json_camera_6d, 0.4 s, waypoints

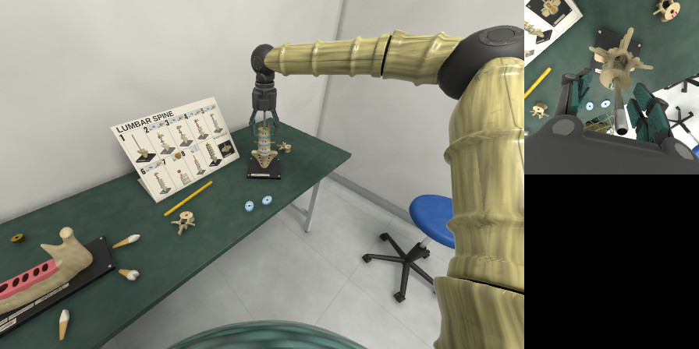R 8 -170 749, 0 77 64, 100 4 -4, 68. Base. Head -6 40. Camera 572, 0 -76 -65
{"arm": {"position": [0.008, -0.170, 0.749], "rotation": [0.057, -0.640, 0.766, 0.998, 0.040, -0.041], "gripper": 0.068}, "base": [0.000, 0.000, 0.000], "head": [-0.100, 0.701]}

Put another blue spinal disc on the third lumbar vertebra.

{"arm": {"position": [0.004, -0.141, 0.684], "rotation": [0.005, -0.670, 0.742, 1.000, 0.007, -0.001], "gripper": 0.068}, "base": [0.000, 0.000, 0.000], "head": [-0.100, 0.701]}
